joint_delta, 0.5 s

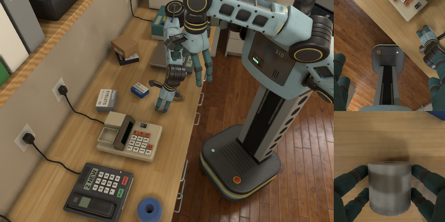R joints 86 50 -103 112 -114 81 21, 467 -217 30, 19 -18 -97, -70 -71 0, 53, tips 18 -34 131, 19 35 131, -19 33 131, -19 -32 131. L joints 142 -10 -130 43 -23 103 -49, 475 -16 416, 0 0 -100, 0 -100 0, 112, tips 19 66 131, 19 -66 131, -19 -66 131, -19 66 131. Torso joints 655. Camera 831 438 920, -32 -54 -78, -86 51 0

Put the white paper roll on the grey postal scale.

R519507516512523524493482t500512498i500481496m500481496r500517496 L503506500520500488504500 T505
